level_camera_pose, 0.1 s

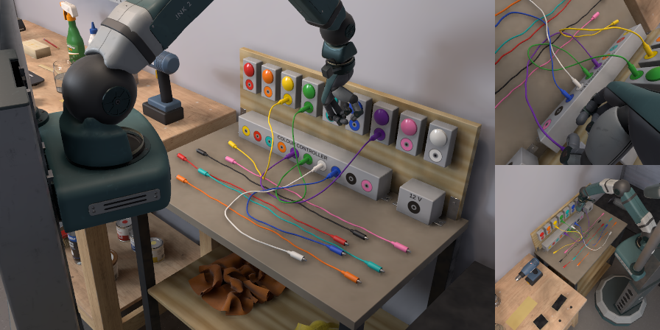R 246 590 1195, 56 77 -31, -46 60 66, 7, tips 18 31 107, 18 63 108, 6 43 74. Base. Camera 1656, 0 51 86, 100 1 0
R561648549556577469454560566007t500500500i500500500m500500500 B500500500

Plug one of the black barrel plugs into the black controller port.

R548649556549581466470552580007
